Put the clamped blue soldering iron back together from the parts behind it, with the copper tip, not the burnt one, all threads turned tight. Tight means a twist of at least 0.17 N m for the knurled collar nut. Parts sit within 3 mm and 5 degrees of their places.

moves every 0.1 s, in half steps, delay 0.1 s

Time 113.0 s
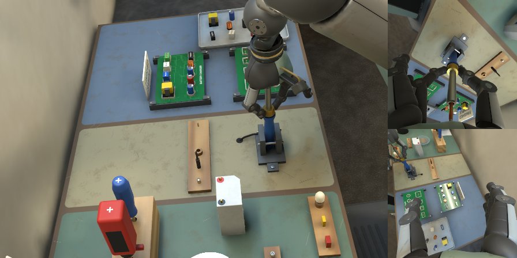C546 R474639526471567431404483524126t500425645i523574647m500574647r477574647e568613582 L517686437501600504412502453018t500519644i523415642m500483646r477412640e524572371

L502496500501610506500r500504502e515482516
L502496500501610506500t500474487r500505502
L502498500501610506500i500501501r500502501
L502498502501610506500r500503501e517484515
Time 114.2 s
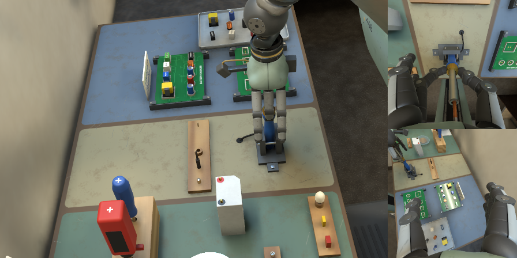C546 R474639527471567431404483524126t500425645i523574647m500574647r477574647e568613582 L517686437500600503509497600018t500519644i523422645m500483646r477422645e533563378

L504496501502546502500
L504496501502546502500
L504498501500546502500
L504498501500546502500e508494511
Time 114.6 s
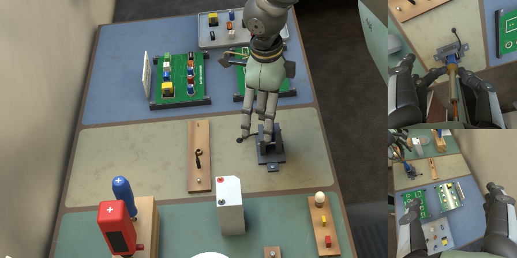C546 R474639526471567431404483524126t500425645i523574647m500574647r477574647e568613582 L517686437501600503543497590018t500518644i523422645m500483646r477422645e534562379

L504496501502546502500
L504496499502546502500
L504498499502546502500
L504498501502544502500
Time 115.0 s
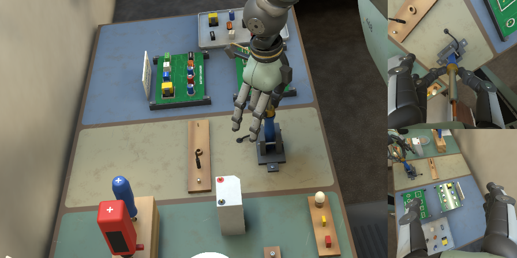C546 R474639527471567431404483524126t500425645i523574647m500574647r477574647e568613582 L517686437501600503571497570017t500518644i523422645m500483646r477422645e536561381

L504498501500534502500e506494509
L504498501500524500500
L504498501500518500500
L502498498500500500500
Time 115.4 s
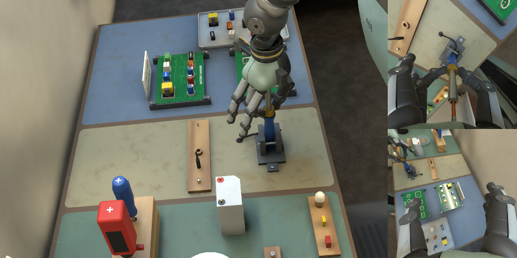C546 R474639526471567431404483524126t500425645i523574647m500574647r477574647e568613582 L517686437500600503586498550017t500518644i523422645m500483646r477422645e537559382

hold
hold
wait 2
Lt500477489m500534481r500501500
Lt500489496m500517494
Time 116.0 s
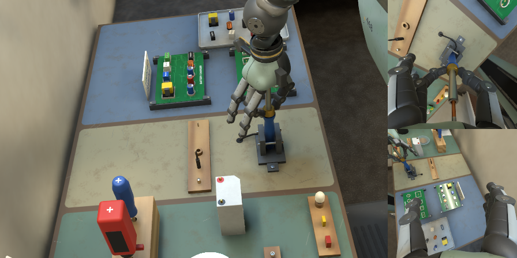C546 R474639527471567431404483524126t500425645i523574647m500574647r477574647e568613582 L517686437500600503586498551017t500518644i523422645m500483646r477422645e537560382

Lt500501500m500501500r500499500
Lm500499500r500499500
hold
L504500499t500500499
Lt500501500m500499500
Lt500503500m500498500
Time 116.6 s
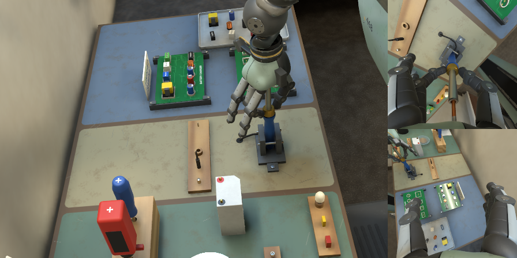C546 R474639527471567431404483524126t500425645i523574647m500574647r477574647e568613582 L517686437500600503586498550022t500521644i523422645m500481646r477421645e537560382

Lt500503500
Lt500502500
L502498498t500499500i500497499r500497499
L502488498t500503500i500487493m500496500r500487493
L502470498t500507500i500486492m500492500r500483489
